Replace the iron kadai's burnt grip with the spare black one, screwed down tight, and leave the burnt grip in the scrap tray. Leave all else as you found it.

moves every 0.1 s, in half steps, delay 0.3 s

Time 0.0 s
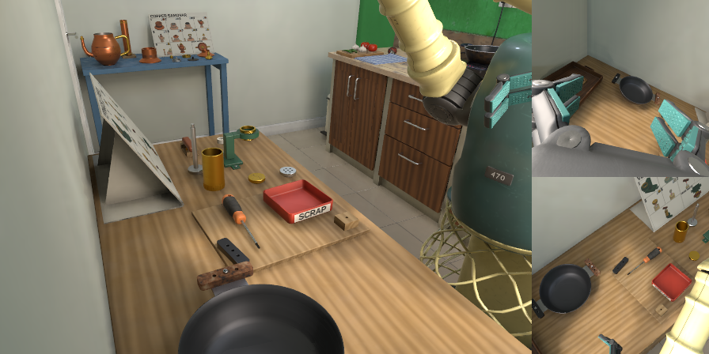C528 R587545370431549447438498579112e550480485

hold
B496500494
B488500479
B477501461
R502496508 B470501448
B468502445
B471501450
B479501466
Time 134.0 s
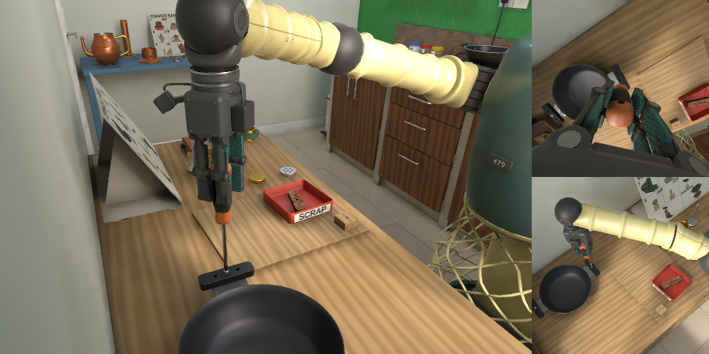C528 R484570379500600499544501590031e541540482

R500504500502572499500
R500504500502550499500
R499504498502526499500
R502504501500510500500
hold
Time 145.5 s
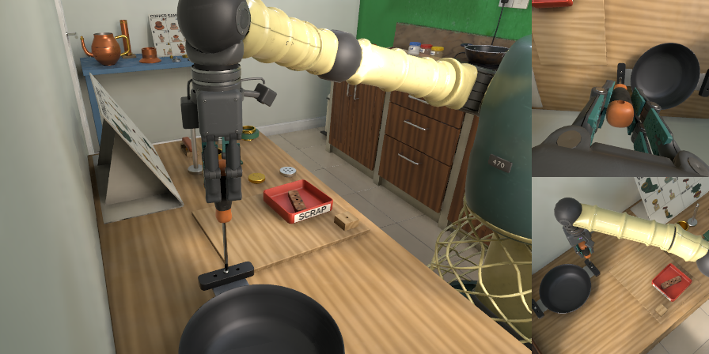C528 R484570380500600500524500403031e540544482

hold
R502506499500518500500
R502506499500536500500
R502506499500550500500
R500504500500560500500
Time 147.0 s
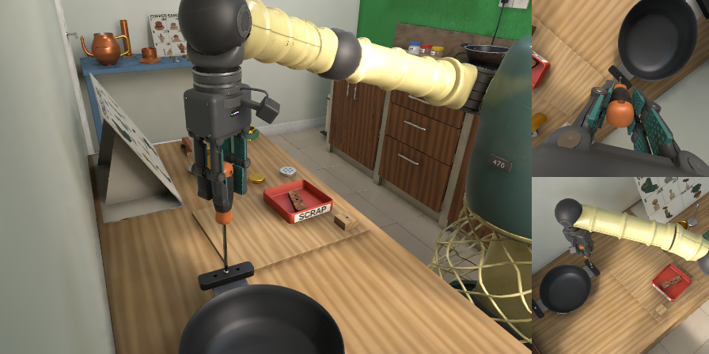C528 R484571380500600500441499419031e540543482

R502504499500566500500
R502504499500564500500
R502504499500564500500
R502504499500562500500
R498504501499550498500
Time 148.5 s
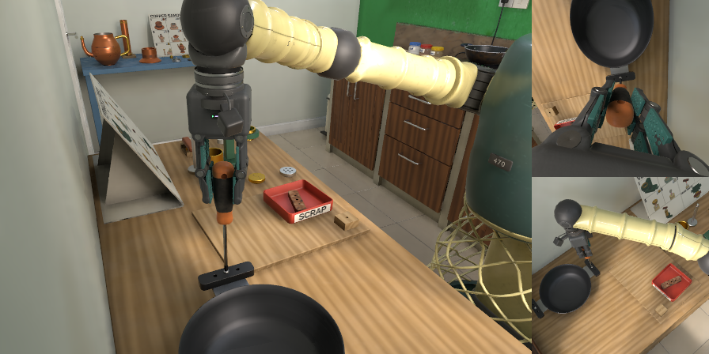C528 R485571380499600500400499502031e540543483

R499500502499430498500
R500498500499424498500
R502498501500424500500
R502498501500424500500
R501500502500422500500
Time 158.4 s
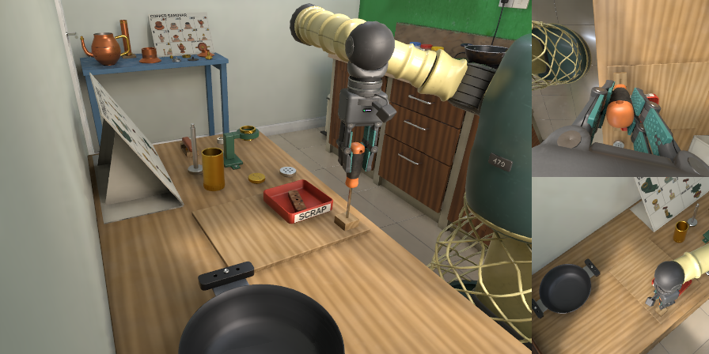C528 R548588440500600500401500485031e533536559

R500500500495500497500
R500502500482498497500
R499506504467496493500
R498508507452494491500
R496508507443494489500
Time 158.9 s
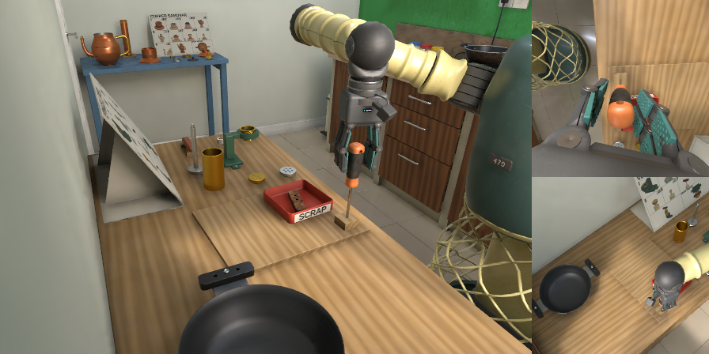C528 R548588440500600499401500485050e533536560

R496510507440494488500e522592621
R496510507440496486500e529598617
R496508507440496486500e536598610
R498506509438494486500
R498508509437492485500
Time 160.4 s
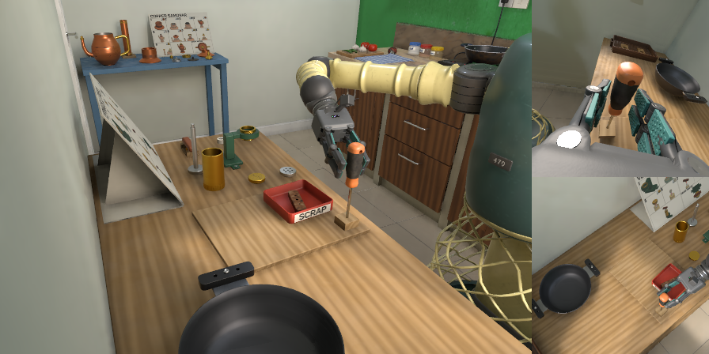C528 R546592444523543413403500475033e550582613

hold
hold
R500484500
R499466498
R501454498500502500500
R503450495502506501500e495478495
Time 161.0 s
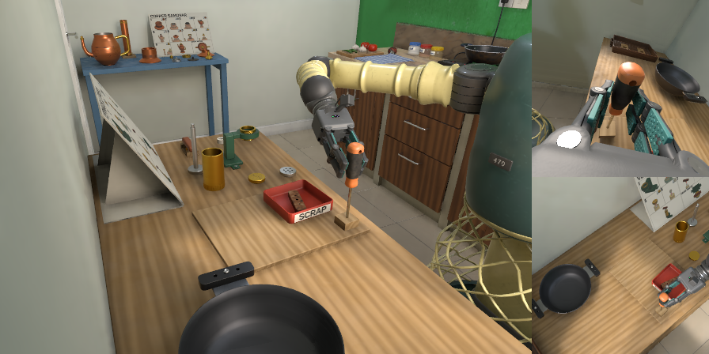C528 R546592444523543412403500475033e550582613

R500444485509518502500
R497442476515530502500e482444474
R490454463520538503500
R480478458523544502500
R468492453525550501500
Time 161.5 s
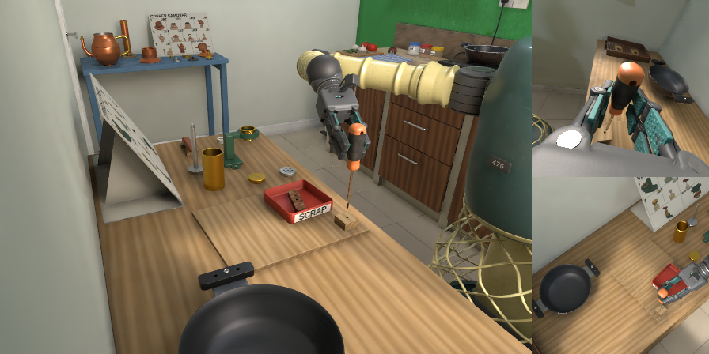C528 R546579442515547413401500484033e548576611

R455496450527556499500
R444502449528560496500
R436506450529562492500e464434381
R429510454528562488500e469442378
R425512461527560486500e477448384
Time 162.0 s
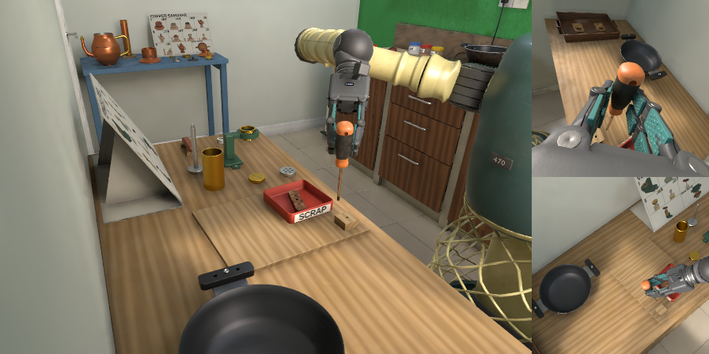C528 R538575431480565427404501527033e540556594

R421514470525560485500e483456390
R417518478524560481500
R413518487521560478500
R413522495518560476500
R416524505514560475500
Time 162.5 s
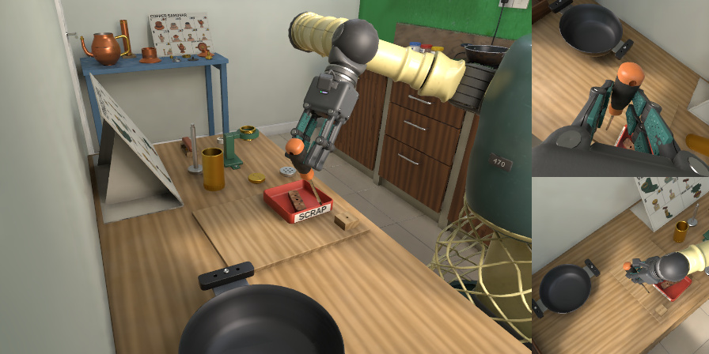C528 R518578421460584462432501573033e532542565

R419526515511560474500
R423528522509558473500e492520457
R430530530504558472500
R436532537500558471500
R444532543498558471500
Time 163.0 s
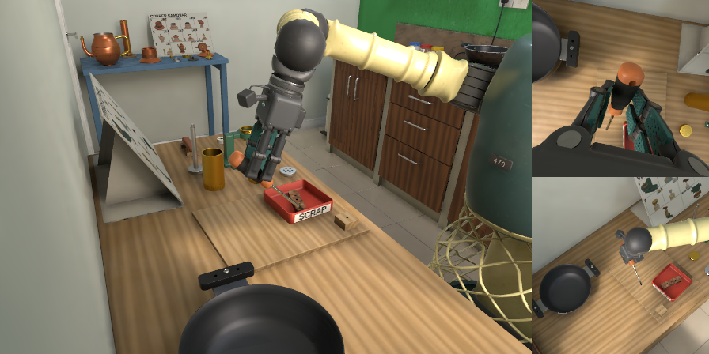C528 R495583422471596494481501598033e530538545

R452532545496558472500
R461534546492558473500
R472534549489558474500
R481534551485558475500
R493538548481558478500e497548571
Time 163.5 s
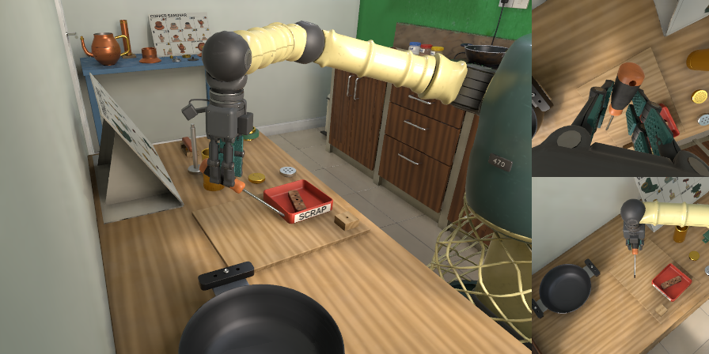C528 R479592432498600500535500594033e528545542

R504546543479558479500
R513558540478554481500
R522568533479546485500
R526570524485534490500
R523560514490522494500
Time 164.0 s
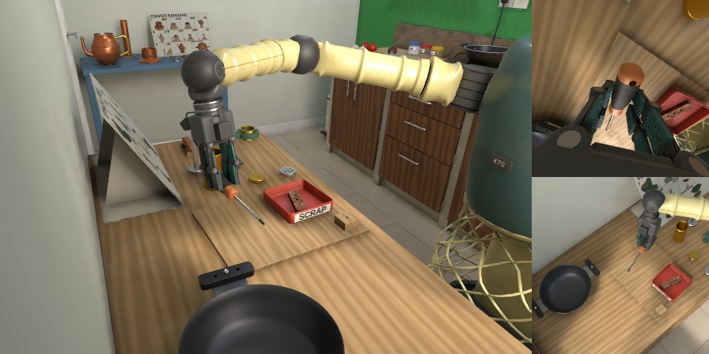C528 R477603445515597480579501562033e528557558

R517542508493514498500
R509520504
hold
hold
hold
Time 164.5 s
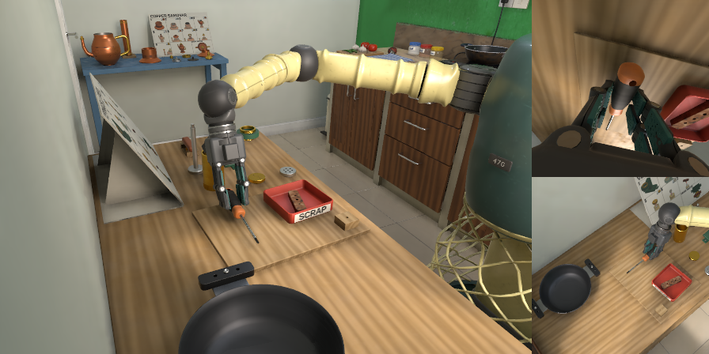C528 R482618450514593466592501540033e531566575

R502498499499500498500
R502500499
R499504498
R499508498
R500508500
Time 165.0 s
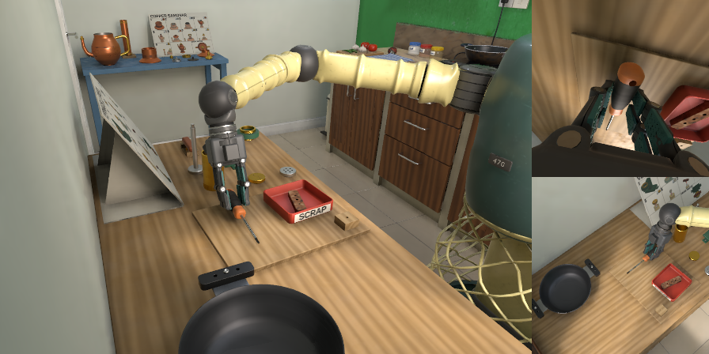C528 R482618450515593466591500540033e531567575

R502508499
R502508499
R502508499
R500508500
R500508500
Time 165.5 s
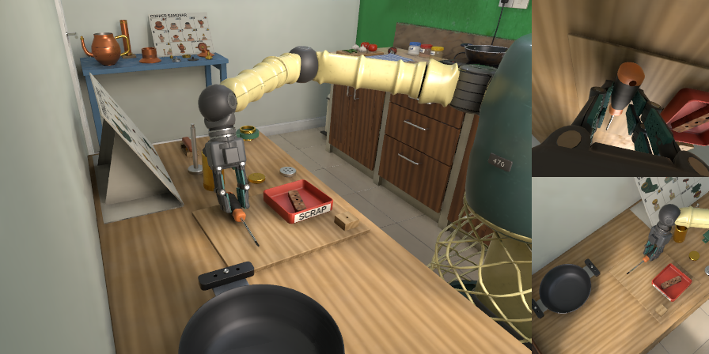C528 R482621450515593466591500540033e531568575

R502508499
R502498499
hold
hold
hold
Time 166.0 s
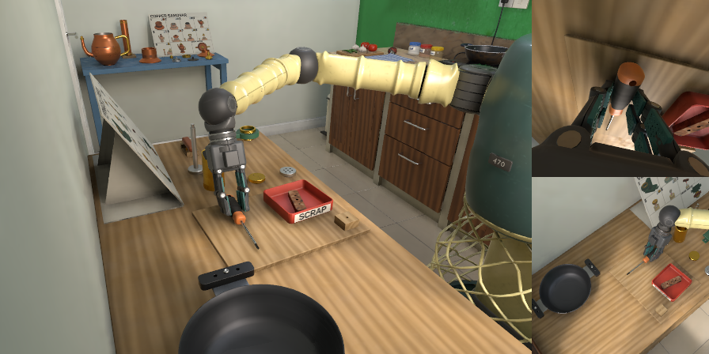C528 R482622450515593465592500540033e531569575

hold
hold
R500500500500500500514
R500500500500500500509
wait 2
R502498499
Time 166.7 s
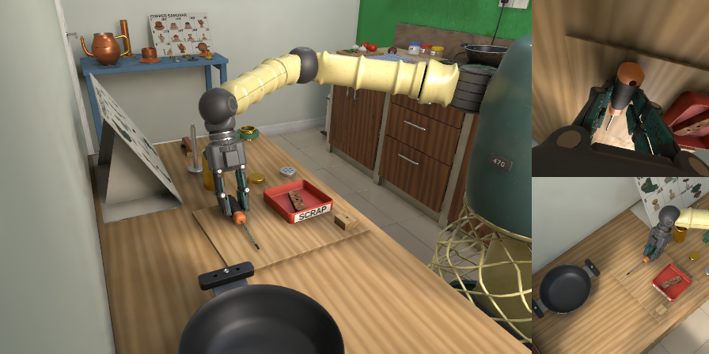C528 R482622450515593466591500540036e531568575

R499484504
R495466512
R493442519501500502500
R496424524505500503538
R517412522514500506500
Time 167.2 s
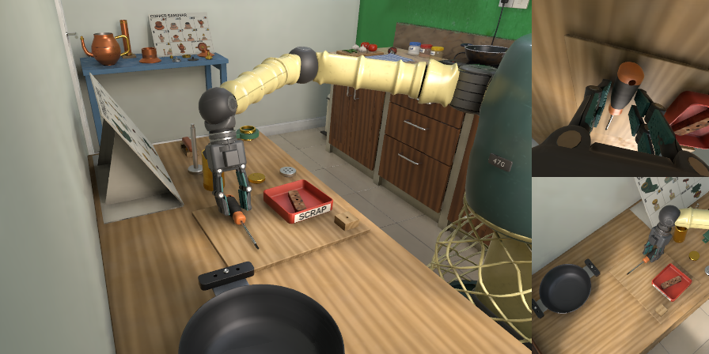C528 R482621450515593466591500540042e531568576

R543406519526500511500e509432495
R560404514536500517500e507426481
R566406512540500518500
R557426509533500515500
R539450506524500510500
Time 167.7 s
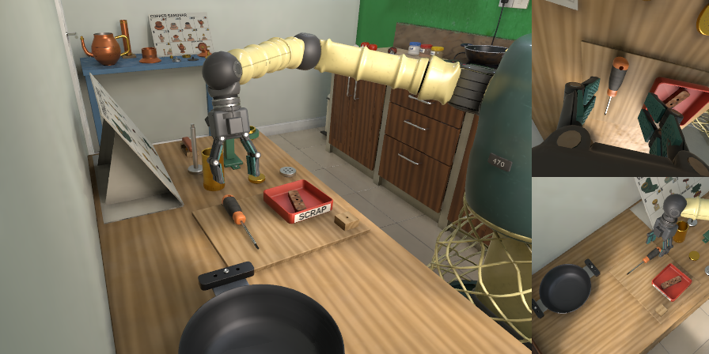C528 R485602456511596475591500540080e533556577

R520476503514500504500
R506492500
hold
hold
hold
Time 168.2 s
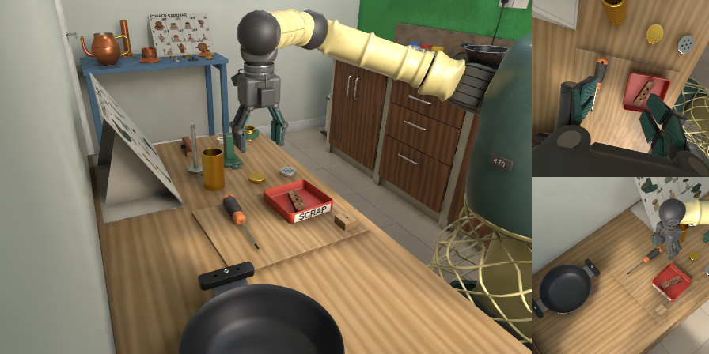C528 R497585458499600499592501540080e535541572

hold
hold
hold
hold
hold
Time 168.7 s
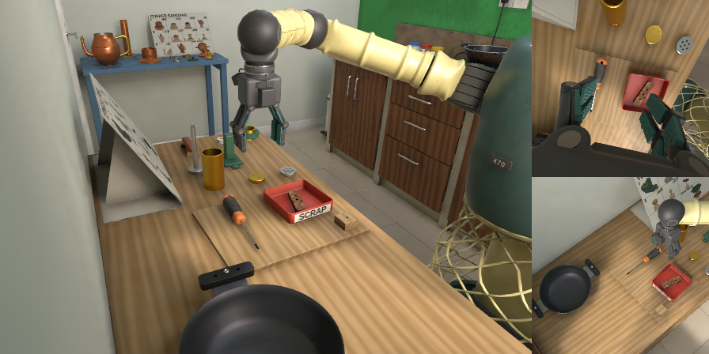C528 R497585458499600500591501540080e535541572

hold
hold
hold
hold
hold
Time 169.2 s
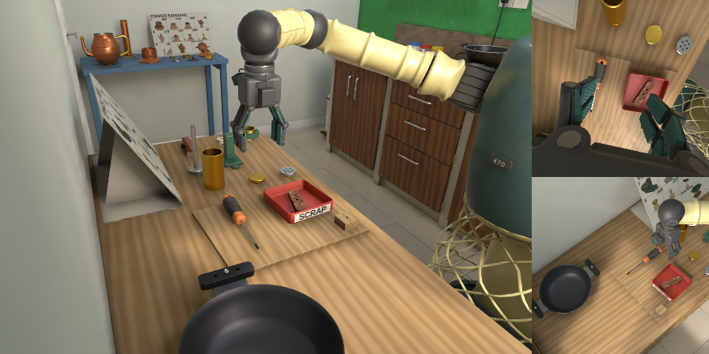C528 R497585458499600500591501540080e535541572

done
